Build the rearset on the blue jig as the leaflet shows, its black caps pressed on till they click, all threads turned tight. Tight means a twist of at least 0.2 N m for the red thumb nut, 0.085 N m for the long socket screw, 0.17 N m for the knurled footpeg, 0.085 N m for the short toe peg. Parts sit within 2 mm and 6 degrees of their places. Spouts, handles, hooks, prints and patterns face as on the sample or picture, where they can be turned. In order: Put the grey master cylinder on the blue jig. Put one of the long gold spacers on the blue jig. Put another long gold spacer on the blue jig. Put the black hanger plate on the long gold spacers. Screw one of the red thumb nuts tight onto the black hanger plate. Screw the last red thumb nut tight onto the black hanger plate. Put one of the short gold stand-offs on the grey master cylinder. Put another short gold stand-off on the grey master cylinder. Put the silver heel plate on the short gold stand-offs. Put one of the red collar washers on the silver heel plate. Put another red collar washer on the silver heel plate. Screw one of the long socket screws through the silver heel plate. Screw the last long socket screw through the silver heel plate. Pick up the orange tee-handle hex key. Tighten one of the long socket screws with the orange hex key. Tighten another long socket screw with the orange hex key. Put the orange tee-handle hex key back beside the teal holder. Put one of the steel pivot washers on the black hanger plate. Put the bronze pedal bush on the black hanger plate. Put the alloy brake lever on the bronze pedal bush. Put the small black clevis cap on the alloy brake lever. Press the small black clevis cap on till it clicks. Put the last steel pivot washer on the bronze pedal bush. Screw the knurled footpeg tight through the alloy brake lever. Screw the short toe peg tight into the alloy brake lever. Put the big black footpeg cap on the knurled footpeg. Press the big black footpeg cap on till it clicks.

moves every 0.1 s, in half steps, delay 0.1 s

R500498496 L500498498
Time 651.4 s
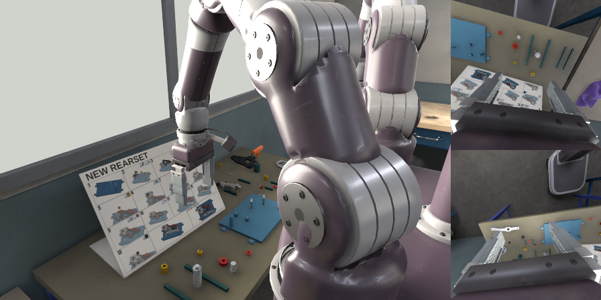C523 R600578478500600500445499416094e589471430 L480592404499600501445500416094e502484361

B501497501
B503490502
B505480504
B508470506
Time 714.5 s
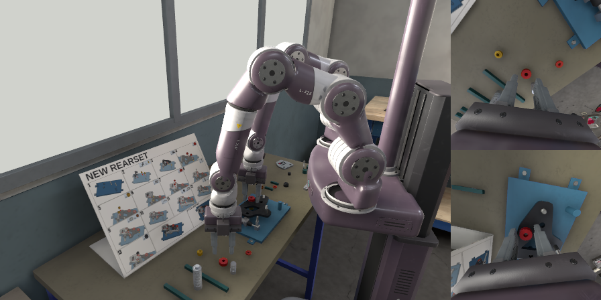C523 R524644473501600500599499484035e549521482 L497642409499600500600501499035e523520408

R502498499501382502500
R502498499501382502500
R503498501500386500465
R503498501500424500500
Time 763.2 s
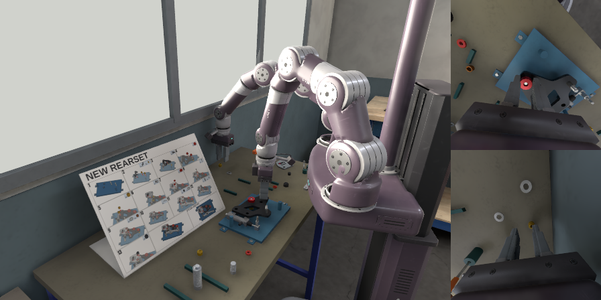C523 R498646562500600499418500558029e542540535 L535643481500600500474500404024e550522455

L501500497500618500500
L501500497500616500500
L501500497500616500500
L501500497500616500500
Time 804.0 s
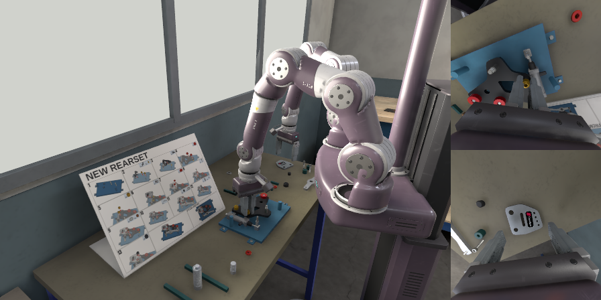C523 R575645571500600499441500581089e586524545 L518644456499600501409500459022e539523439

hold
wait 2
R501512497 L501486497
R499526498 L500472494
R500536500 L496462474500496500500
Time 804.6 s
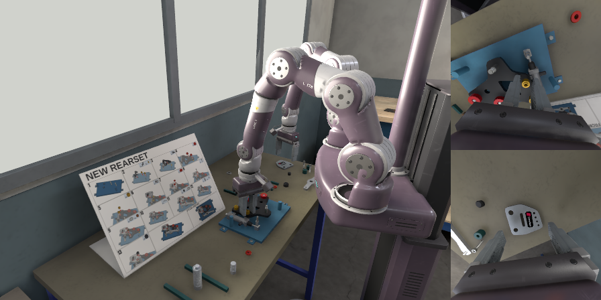C523 R575647571500600499441500581089e586524546 L518643456499600501409500459025e540522438

R502538499 L491458448499494498500
R503528497502500499500 L484466418499492498500
R501516497502500499460 L480476396500490500500
R499504496502500499460 L478484386498490501500
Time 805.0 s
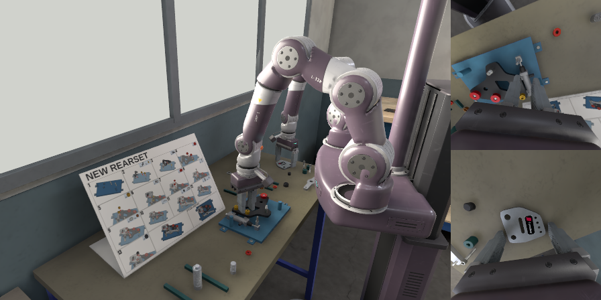C523 R575655571500600499441501581089e584531549 L516635446500600501411500455025e541515429

R501500497500500500460 L480486386498490501500
R502498499500500500490 L479488388497488499500
R502498499500500500490 L478490391498488501500
R501498497500500500490 L480492392498490501500
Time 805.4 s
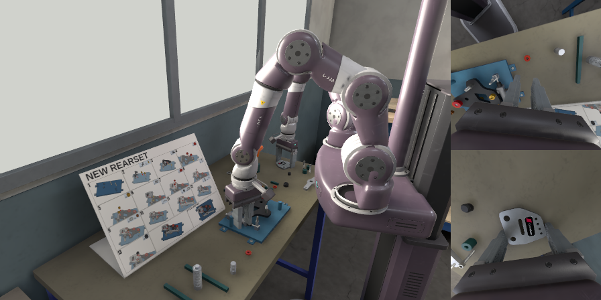C523 R575655571500600500441501581078e584532550 L511632422500600501415500448025e539511414

L482492396498490501500
L482496408497490499500
L485502427496492500500
L490506450
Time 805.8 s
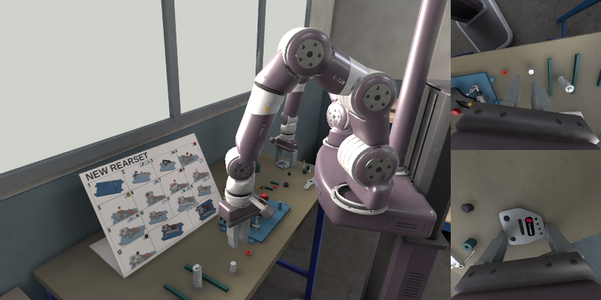C523 R575655571500600500441501581078e584532550 L507630401500600501419500442025e538511401

L496508472498498501500
L499506485
hold
hold
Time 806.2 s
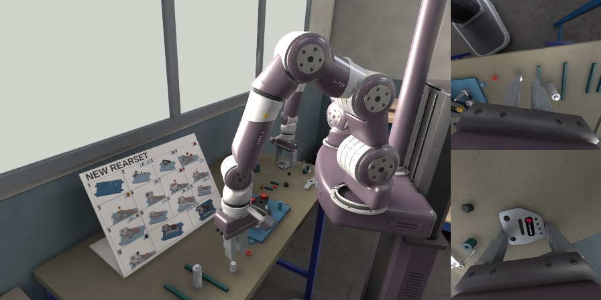C523 R575655571500600500441501581078e584532550 L505632394500600500420500440025e536513398

hold
hold
R502482499
R500464496500498500500
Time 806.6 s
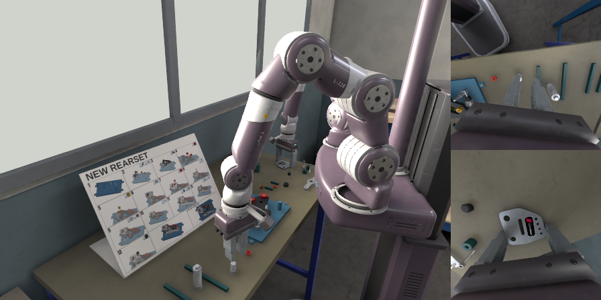C523 R575655571500600500441501581078e584532550 L505632394500600500420500440025e536513398

R490442480500492500500
R479430461500482500500
R461444431498468501500
R448466407498458501500
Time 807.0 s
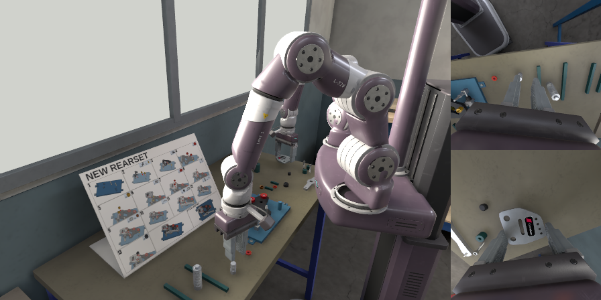C523 R572645567501600500436500577078e584522543 L505632394500600500420499440025e536513398

R439482395498452501500
R437490391498450501500
R438494393499450503500
R440496392497450503500
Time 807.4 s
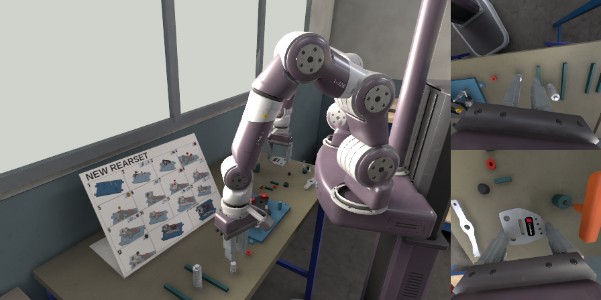C523 R560640546501600501414501551078e575516529 L505632393500600500420499440025e536513398

R439494390496450501500
R440494392498450501500
R439494390498448501500
R440494392496450501500
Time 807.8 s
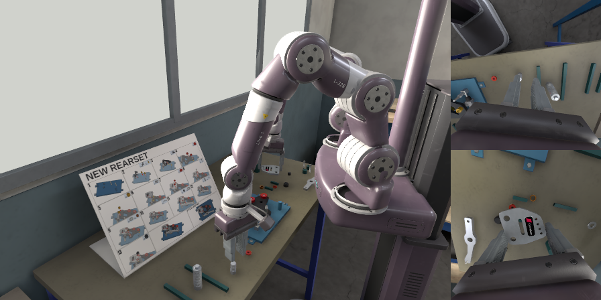C523 R547639523501600501401501516078e566515513 L505632393500600500420499440025e536513398

R438494393496450501500
R437494391496450501500
R437494391498450501500
R440494392498450501500
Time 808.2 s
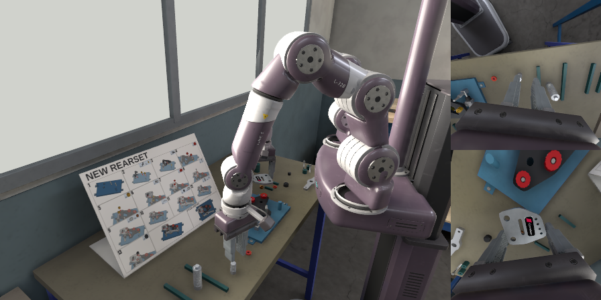C523 R533638500501600501402501479078e560515498 L505632393500600500420499440025e536513398

R440494392496450501500
R439494395496450501500
R440496397498452501500
R443498400498452501500 L503498501
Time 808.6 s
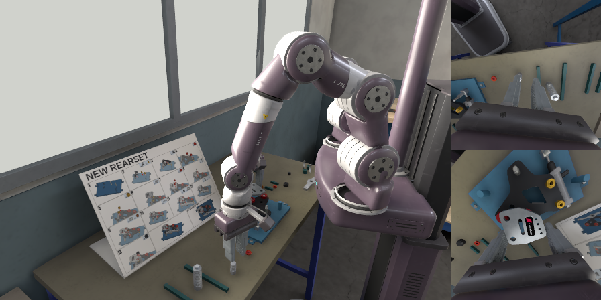C523 R520637477501600501417501445078e555519484 L505632393500600500420499440025e536513398

R449502410498458501500
R460504428498466501500
R473508452498478501500
R486510473499486503500
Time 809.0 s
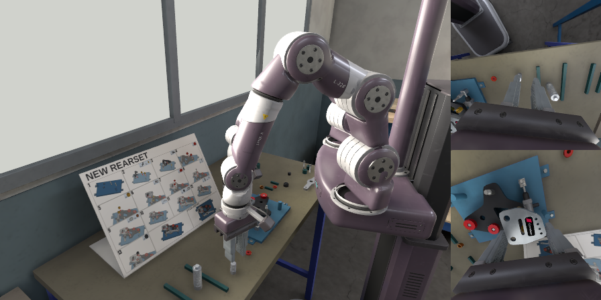C523 R510637458501600501437501422078e550525474 L505632393500600500420500440025e536513398

R494506489
hold
hold
hold
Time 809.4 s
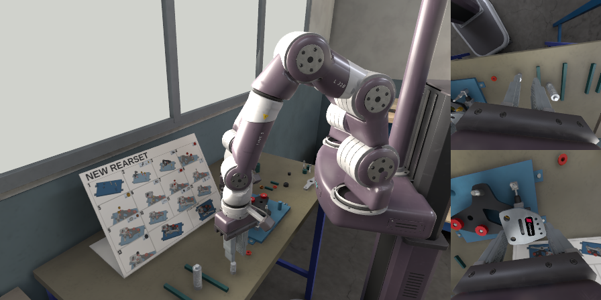C523 R507639455500600500442500419078e549527472 L505632393500600500420500440025e536513398

hold
hold
R503498503
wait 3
R501502502
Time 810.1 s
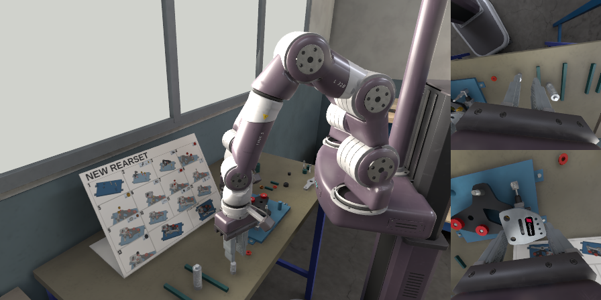C523 R507639455500600500442500419078e549527472 L505632393500600500420500440025e536513398

R503508501
R503512501
R503510501
R503508503
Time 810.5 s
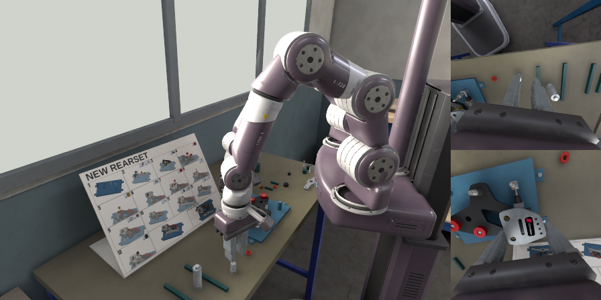C523 R507641455500600500442500419078e548529472 L505632393500600500420500440025e536513398

R503504501
R503504501
R501502502
R501500502
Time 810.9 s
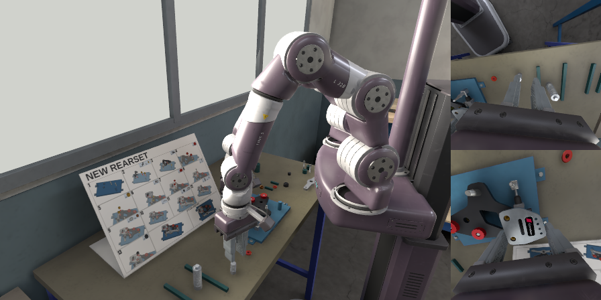C523 R508643455500600501442500419078e548530471 L505632393500600500420500440025e536513398

hold
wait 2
R504498499500500500510
hold
hold
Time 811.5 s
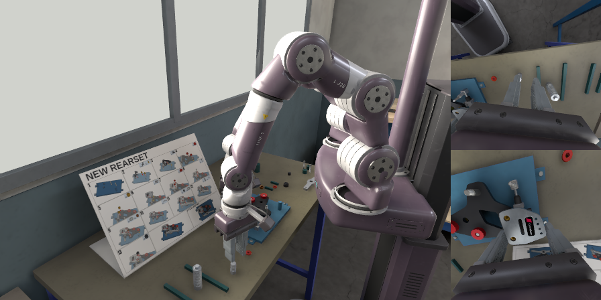C523 R508643455500600500442500419080e547530471 L505632393500600500420500440025e536513398

hold
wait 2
R503482501 L506494511500502500500
R507466506500504500492 L514492525500508500503
R528466534499526498500 L525498548501516502500
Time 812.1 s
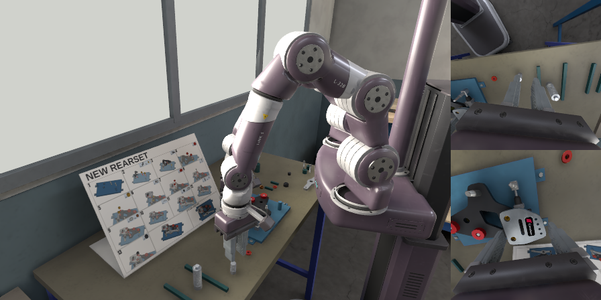C523 R508642455500600500442500419088e548529471 L505632394500600500420500441025e536512398

R553476567497550499489 L533510571501524502500
R570488589498568501500 L538522584500528500500
R575500598500578500489 L539532581500528500500
R579506601501582497500 L531542565500522500500
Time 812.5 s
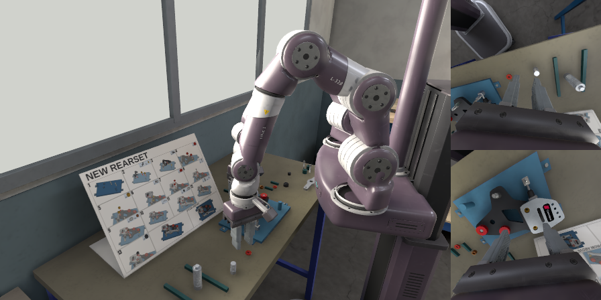C523 R517636467500600499419499441069e554520479 L511634408499600500411499454028e538512406

R580508598501580497489 L521544543502516499500
R581508600501582497500 L513536523
R581510600502580499490 L508524510
R579512596502578499500
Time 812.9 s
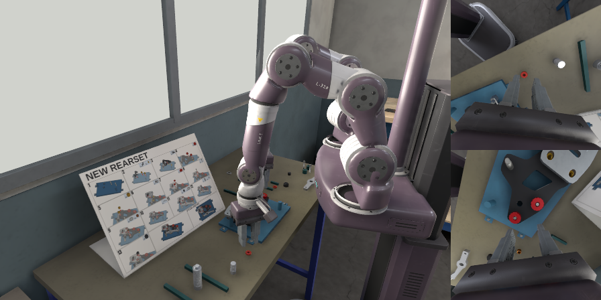C523 R533638489500600499400500498047e560516491 L515643418500600500406500465028e533518414

R576514593502576499493 L503502501
R565518580504566499500
R555522567504554499500 L500498500500502500500
R535522542502536499500e505518537
